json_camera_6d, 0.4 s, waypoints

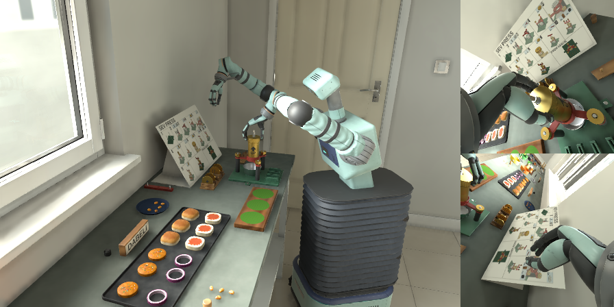R -70 -253 1886, -2 93 36, -57 29 -77, 13, tips 13 27 104, 18 53 105, 3 53 105. L 107 -72 1699, -2 93 36, 100 2 0, 53, tips 13 -7 105, 18 -73 105, 3 -73 105. Base. Camera 1531, 1 -93 -36
{"right": {"position": [-0.070, -0.253, 1.886], "rotation": [0.821, 0.217, -0.528, -0.571, 0.287, -0.770], "gripper": 0.013, "thumb": [0.013, 0.027, 0.104], "index": [0.018, 0.053, 0.105], "middle": [0.003, 0.053, 0.105]}, "left": {"position": [0.107, -0.072, 1.699], "rotation": [0.004, -0.356, 0.934, 1.000, 0.016, 0.002], "gripper": 0.053, "thumb": [0.013, -0.007, 0.105], "index": [0.018, -0.073, 0.105], "middle": [0.003, -0.073, 0.105]}, "base": [0.000, 0.000, 0.000]}

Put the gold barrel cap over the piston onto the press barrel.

{"right": {"position": [-0.070, -0.253, 1.886], "rotation": [0.821, 0.217, -0.528, -0.570, 0.287, -0.770], "gripper": 0.013, "thumb": [0.013, 0.026, 0.104], "index": [0.018, 0.053, 0.105], "middle": [0.003, 0.052, 0.105]}, "left": {"position": [0.108, -0.067, 1.701], "rotation": [0.004, -0.356, 0.935, 1.000, 0.016, 0.001], "gripper": 0.038, "thumb": [0.014, -0.029, 0.102], "index": [0.017, -0.058, 0.104], "middle": [0.003, -0.065, 0.104]}, "base": [0.000, 0.000, 0.000]}
